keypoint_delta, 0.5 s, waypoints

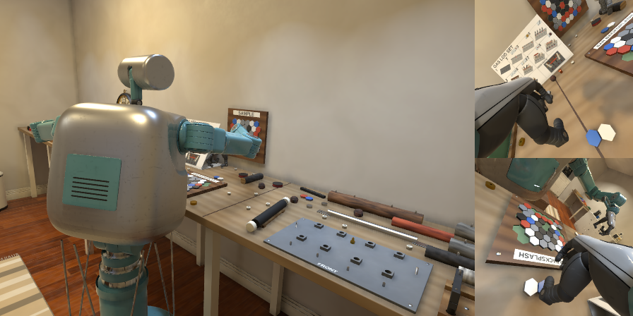R -90 379 1395, -5 100 -1, -97 -5 -25, 23, tips 17 20 106, 16 73 108, 6 43 74. L -535 331 1460, 3 100 4, -66 5 -75, 23, tips 16 -20 106, 16 -73 107, 7 -43 74. Base. Camera 446, 1 22 97, 100 -5 0

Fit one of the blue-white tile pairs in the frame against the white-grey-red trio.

R518532509507499502498500500t500500500i500500500m500500500 L501500500497500497503500503t500500500i500500501m500499500 B500500500
